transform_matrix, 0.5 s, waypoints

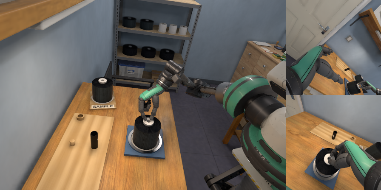R 447 -265 144, -2 38 -93, 99 -13 -7, 1, tips 19 35 125, 22 60 125, 6 44 74, -10 40 66, -21 39 59. L 418 305 267, 26 -96 -11, -96 -27 10, 96, tips 15 12 123, 21 -106 124, 4 -106 125, -13 -107 122, -28 -104 102. Base. Camera 663 275 639, -26 -79 -56, -97 23 12
right matrix: 0.147 0.989 -0.019 0.447 0.917 -0.128 0.378 -0.265 0.371 -0.073 -0.926 0.144; gripper: 0.001; thumb: 0.019 0.035 0.125; index: 0.022 0.060 0.125; middle: 0.006 0.044 0.074; ring: -0.010 0.040 0.066; little: -0.021 0.039 0.059
left matrix: 0.123 -0.957 0.262 0.418 -0.083 -0.273 -0.958 0.305 0.989 0.096 -0.113 0.267; gripper: 0.096; thumb: 0.015 0.012 0.123; index: 0.021 -0.106 0.124; middle: 0.004 -0.106 0.125; ring: -0.013 -0.107 0.122; little: -0.028 -0.104 0.102
base: 0.000 0.000 0.000

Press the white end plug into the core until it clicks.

right matrix: 0.143 0.988 0.053 0.433 0.869 -0.151 0.472 -0.315 0.475 -0.022 -0.880 0.199; gripper: 0.031; thumb: 0.016 0.012 0.124; index: 0.018 0.083 0.126; middle: 0.006 0.043 0.073; little: -0.021 0.040 0.058
left matrix: 0.122 -0.957 0.262 0.418 -0.083 -0.273 -0.958 0.304 0.989 0.095 -0.113 0.269
base: 0.000 0.001 0.000
